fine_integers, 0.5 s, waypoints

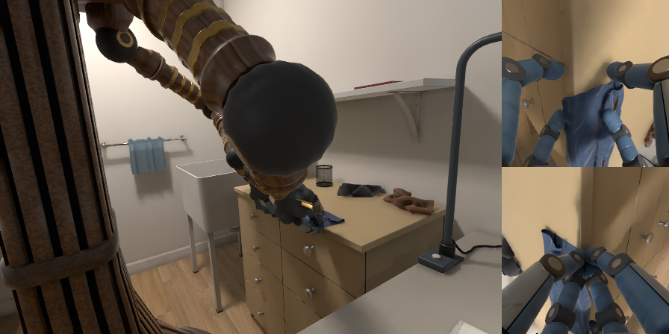R 527 -228 160, 68 -1 -73, -51 71 -48, 1, tips 0 -11 182, 12 0 183, 2 10 184, -11 -2 184. L 562 -12 155, 63 0 -78, 55 71 45, 79, tips 0 49 179, 49 0 179, 0 -50 179, -50 0 179. Base. Camera 0 -781 494, 48 86 -18, 86 -50 -7
52743,-22803,15971,-9196,22412,-3705,82,0,-1054,18230,1217,44,18276,158,989,18363,-1072,-183,18385,56206,-1172,15458,9549,22976,3356,7923,0,4919,17925,4931,25,17931,3,-4964,17910,-4960,-28,17898,0,0,0

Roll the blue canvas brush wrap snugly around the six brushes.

52746,-22798,15969,-9197,22416,-3705,0,0,467,17418,-684,-7,17260,-40,-1146,17296,1067,-24,17365,55911,-1168,16408,9646,23172,3296,7916,0,4928,17923,4942,25,17925,3,-4974,17904,-4972,-27,17893,3,-1,0
